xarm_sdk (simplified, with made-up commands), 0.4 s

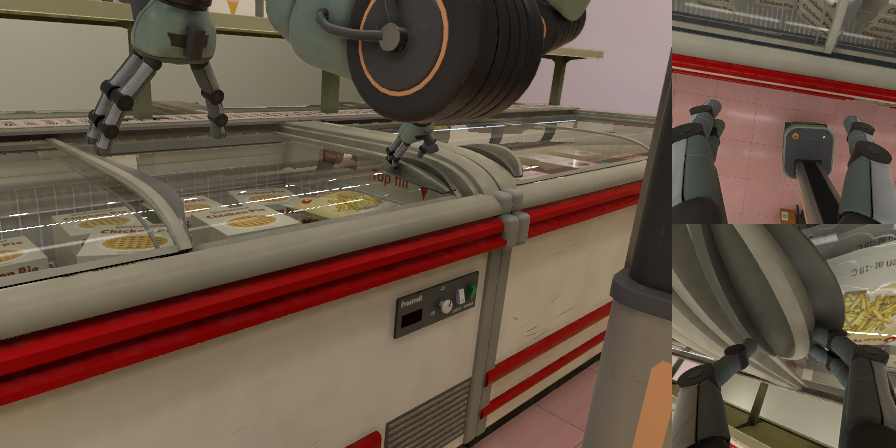R 618 -544 904, 49 -44 -75, 35 89 -30, 56, tips 0 -38 145, 12 34 146, -12 36 147. L 398 242 1044, 34 0 -94, 0 -100 0, 126, tips 0 75 145, 12 -74 147, -12 -74 147. Camera -175 551 1131, 66 -70 -29, -72 -70 4
right.set_servo_cartesian([618.4, -544.3, 903.8, -158.4, 36.1, 171.8])
right.set_gripper_position(378)
right.move_thumb(0.0, -38.0, 145.4)
right.move_index(11.5, 33.9, 146.3)
right.move_middle(-11.5, 36.4, 146.7)
left.set_servo_cartesian([397.9, 241.8, 1044.5, 179.7, -20.0, 0.1])
left.set_gripper_position(850)
left.move_thumb(0.0, 75.1, 145.4)
left.move_index(11.5, -74.1, 146.5)
left.move_middle(-11.5, -74.1, 146.5)

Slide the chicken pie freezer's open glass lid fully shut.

right.set_servo_cartesian([612.3, -577.7, 899.2, -157.5, 35.6, 171.9])
right.set_gripper_position(382)
right.move_thumb(0.0, -38.2, 145.4)
right.move_index(11.5, 40.8, 148.2)
right.move_middle(-11.5, 31.7, 146.6)
left.set_servo_cartesian([397.9, 241.6, 1044.5, 179.8, -20.0, 0.1])
